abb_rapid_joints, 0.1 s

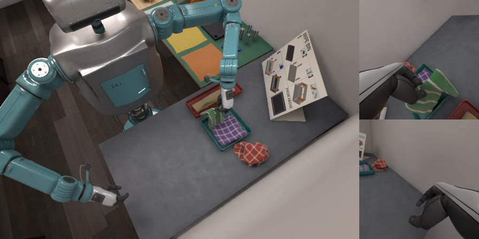R joints 73 66 -90 100 99 -26 5, 498 -237 922, -9 42 -90, 92 38 9, 17, tips 15 24 124, 15 69 125, 7 43 74. L joints 82 83 -92 123 71 -56 39, 393 335 941, -26 -8 -96, -96 15 25, 0, tips 16 -40 123, 20 -55 125, 5 -53 124. Torso joints 334. Base. Camera 719 -42 1781, -40 19 -90, 52 86 -5
T_ROB_R: MoveAbsJ [73.3,65.8,-89.6,100.0,99.2,-26.1,5.4], vmax, fine, tool0;
T_ROB_R: g_MoveTo 17.0;
T_ROB_R: Set_thumb [15.0,24.3,124.2];
T_ROB_R: Set_index [15.4,69.5,125.3];
T_ROB_R: Set_middle [6.6,43.1,74.0];
T_ROB_L: MoveAbsJ [81.9,82.9,-91.6,122.6,71.1,-55.7,38.5], vmax, fine, tool0;
T_ROB_L: g_MoveTo 0.0;
T_ROB_L: Set_thumb [15.5,-40.0,123.2];
T_ROB_L: Set_index [20.3,-55.0,124.7];
T_ROB_L: Set_middle [5.0,-53.3,124.4];
Set_torso [334.3];
Set_base [0.0,0.0,0.0];

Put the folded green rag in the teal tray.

T_ROB_R: g_MoveTo 16.9;
T_ROB_R: Set_thumb [15.7,23.7,124.2];
T_ROB_R: Set_index [15.3,69.6,125.3];
T_ROB_L: MoveAbsJ [81.3,81.9,-91.9,121.0,69.8,-55.1,39.3], vmax, fine, tool0;
T_ROB_L: Set_thumb [17.7,-62.3,113.1];
T_ROB_L: Set_index [20.3,-39.5,117.9];
T_ROB_L: Set_middle [4.5,-47.8,121.2];
Set_base [-0.1,0.0,0.0];
